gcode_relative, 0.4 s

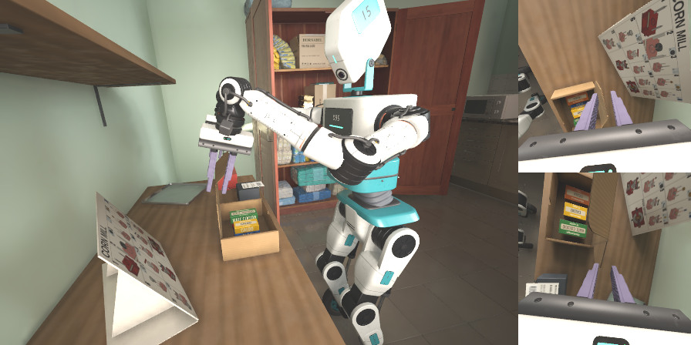R 611 -199 1074, 27 19 -94, 96 0 28, 29. L 611 211 1073, 27 -19 -94, 96 0 27, 30. Base. Camera 595 823 1296, -16 -94 -30, -98 19 -6

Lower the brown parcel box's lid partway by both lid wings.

T1 G91 G1 X0.2 Y0.9 Z-8.0 A-0.2 B1.5 C0.0 S29.1
T2 G91 G1 X0.6 Y-1.1 Z-7.8 A0.3 B1.5 C-0.3 S30.0
